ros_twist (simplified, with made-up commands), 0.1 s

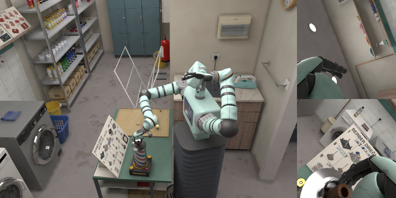R 441 36 1148, 0 0 -100, 97 -25 0, 19, tips 8 22 104, 21 52 105, 5 55 106. L 156 258 1711, 81 54 -21, -58 69 -44, 81, tips 13 10 103, 18 -89 104, 3 -90 105. Base. Camera 511 1226 2340, -11 -81 -57, -98 18 -6

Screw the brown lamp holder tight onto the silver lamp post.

right_twist: {linear: {x: 0.000, y: 0.000, z: 0.000}, angular: {x: 0.00, y: 0.00, z: 0.00}}
right_gripper: {position: 0.020}
right_thumb: {thumb_x: -0.003, thumb_y: -0.011, thumb_z: 0.002}
right_index: {index_x: 0.000, index_y: 0.011, index_z: 0.001}
right_middle: {middle_x: 0.002, middle_y: 0.017, middle_z: 0.001}
left_twist: {linear: {x: 0.000, y: 0.000, z: 0.000}, angular: {x: 0.00, y: 0.00, z: 0.00}}
left_gripper: {position: 0.081}
left_thumb: {thumb_x: 0.000, thumb_y: 0.000, thumb_z: 0.000}
left_index: {index_x: 0.000, index_y: 0.000, index_z: 0.000}
left_middle: {middle_x: 0.000, middle_y: 0.000, middle_z: 0.000}
cmd_vel: {linear: {x: 0.000, y: 0.000}, angular: {z: 0.00}}
